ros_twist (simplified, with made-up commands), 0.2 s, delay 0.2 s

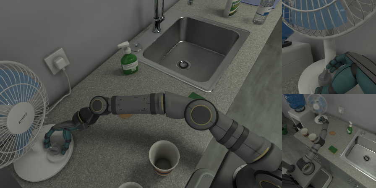R 658 327 961, -16 79 -60, 94 30 15, 48, tips 13 9 105, 18 69 105, 3 69 105. Camera 252 310 1542, 42 -45 -79, -79 -61 -7

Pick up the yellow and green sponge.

twist: {linear: {x: 0.009, y: -0.066, z: 0.036}, angular: {x: 0.00, y: 0.00, z: 0.00}}
gripper: {position: 0.049}
thumb: {thumb_x: 0.000, thumb_y: 0.000, thumb_z: 0.000}
index: {index_x: 0.000, index_y: 0.000, index_z: 0.000}
middle: {middle_x: 0.000, middle_y: 0.000, middle_z: 0.000}
